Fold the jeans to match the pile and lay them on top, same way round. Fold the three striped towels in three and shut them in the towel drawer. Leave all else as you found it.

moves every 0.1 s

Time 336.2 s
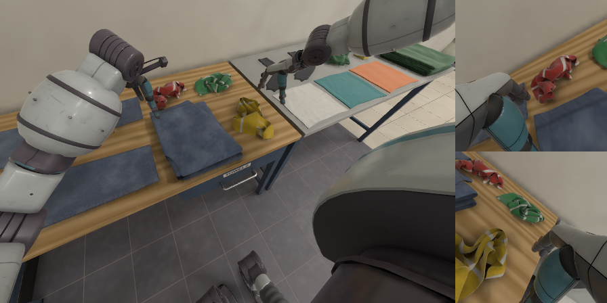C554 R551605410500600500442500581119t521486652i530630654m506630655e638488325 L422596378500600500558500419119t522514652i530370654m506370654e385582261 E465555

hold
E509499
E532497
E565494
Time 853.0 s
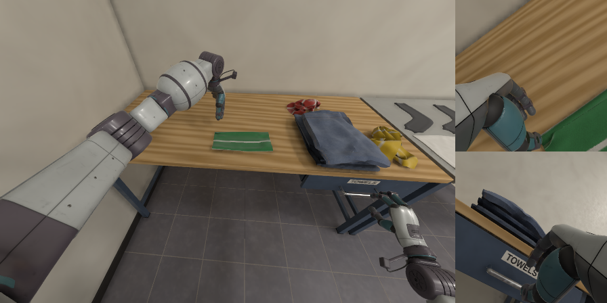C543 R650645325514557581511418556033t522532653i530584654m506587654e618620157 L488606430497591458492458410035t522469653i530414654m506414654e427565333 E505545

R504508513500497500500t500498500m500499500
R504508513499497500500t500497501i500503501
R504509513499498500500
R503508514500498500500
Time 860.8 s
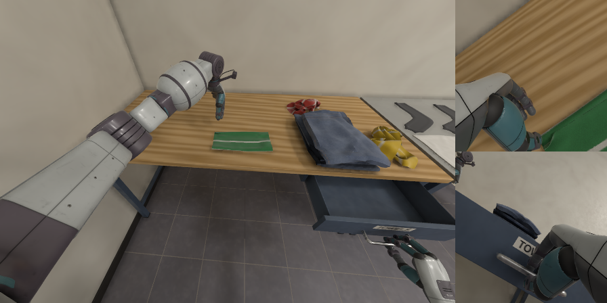C543 R648655291506557582505418557002t521545652i529567654m505568654e623594135 L488606429497591458492458410035t522469653i530414654m506414654e427565333 E505545

R499497493
R499497493
R498497492
R498497492
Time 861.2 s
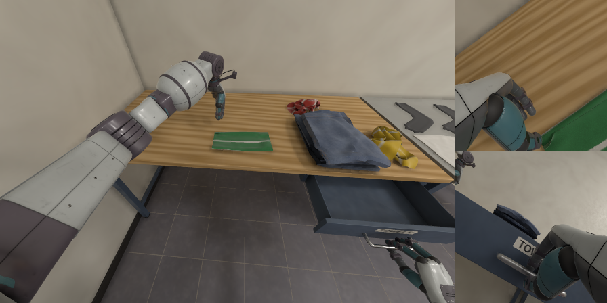C543 R648655288506557582505418557002t521545652i529567654m505568654e623593133 L488606429497591458492457410035t522469653i530414654m506414654e427565333 E505545

R498497493
R499497493
R499497493
R498497492
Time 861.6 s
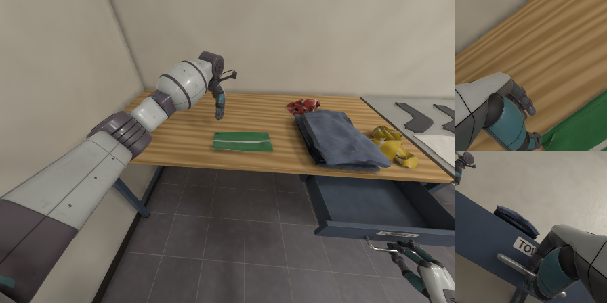C543 R648655286506557582505418557002t521545652i529567654m505568654e622592132 L488607429497591458492457410035t522469653i530414654m506414654e427565333 E505545

R498497492
R498497492
R498497493
R498497493
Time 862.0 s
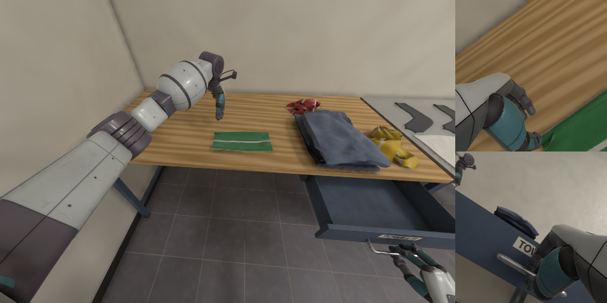C543 R648655283506557582505418557002t521545652i529567654m505568654e621590130 L488606429497591458493458410035t522469653i530414654m506414654e427565333 E505545

R498497493500500499500
R498497492
R498497492
R498497492
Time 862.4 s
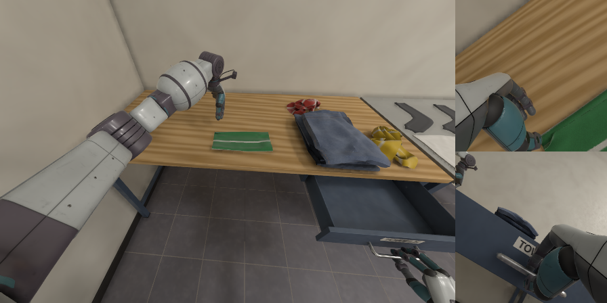C543 R648655281507557582504418557002t521545652i529567654m505568654e621589129 L488606429497591458493458410035t522469653i530414654m506414654e427565333 E505545

R498497492
R498497492
R498497493
R498497493
